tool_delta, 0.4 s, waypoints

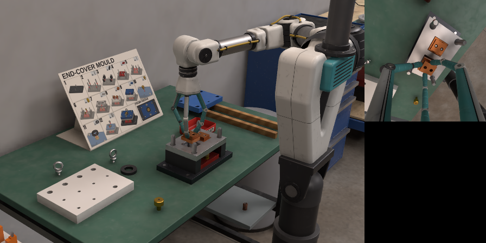R 42 755 1543, 4 100 -4, 79 -6 -62, 29, tips 0 -15 197, 20 11 199, -21 11 199. Base. Camera 1735, 1 42 91, 100 -3 0

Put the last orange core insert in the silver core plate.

R500500505500500500485t500502499i476496492m525496492 B500500500
